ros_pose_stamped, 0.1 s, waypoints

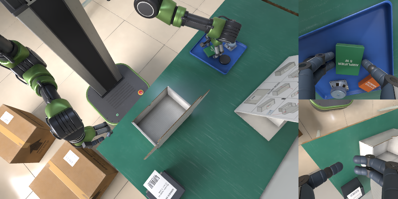R 429 -204 126, 21 40 -89, 8 90 42, 20, tips 0 -19 129, 12 18 131, -12 18 130. L 460 491 22, 5 11 -99, -94 34 0, 59, tips 0 38 145, 12 -38 147, -12 -37 146. Base. Camera 677 -83 846, -30 16 -94, 70 71 -11
right_pose: {position: {x: 0.4288, y: -0.2040, z: 0.1262}, orientation: {x: 0.059, y: 0.971, z: 0.210, w: 0.094}}
right_gripper: {position: 0.0196}
right_thumb: {thumb_x: 0.0000, thumb_y: -0.0188, thumb_z: 0.1294}
right_index: {index_x: 0.0115, index_y: 0.0178, index_z: 0.1308}
right_middle: {middle_x: -0.0115, middle_y: 0.0181, middle_z: 0.1301}
left_pose: {position: {x: 0.4604, y: 0.4908, z: 0.0222}, orientation: {x: -0.574, y: 0.817, z: 0.033, w: 0.051}}
left_gripper: {position: 0.0591}
left_thumb: {thumb_x: 0.0000, thumb_y: 0.0383, thumb_z: 0.1454}
left_index: {index_x: 0.0115, index_y: -0.0385, index_z: 0.1465}
left_middle: {middle_x: -0.0115, middle_y: -0.0373, middle_z: 0.1464}
base: {forward: 0.0000, left: 0.0000, turn_left: 0.000}

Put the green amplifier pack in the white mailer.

right_pose: {position: {x: 0.4289, y: -0.2030, z: 0.1269}, orientation: {x: 0.059, y: 0.970, z: 0.215, w: 0.093}}
right_gripper: {position: 0.0200}
right_thumb: {thumb_x: 0.0000, thumb_y: -0.0188, thumb_z: 0.1293}
right_index: {index_x: 0.0115, index_y: 0.0177, index_z: 0.1309}
right_middle: {middle_x: -0.0115, middle_y: 0.0175, middle_z: 0.1300}
left_pose: {position: {x: 0.4591, y: 0.4919, z: 0.0213}, orientation: {x: -0.574, y: 0.817, z: 0.033, w: 0.049}}
left_gripper: {position: 0.0482}
left_thumb: {thumb_x: 0.0000, thumb_y: 0.0322, thumb_z: 0.1454}
left_index: {index_x: 0.0115, index_y: -0.0349, index_z: 0.1469}
left_middle: {middle_x: -0.0115, middle_y: -0.0312, middle_z: 0.1464}
base: {forward: -0.0001, left: -0.0004, turn_left: 0.000}
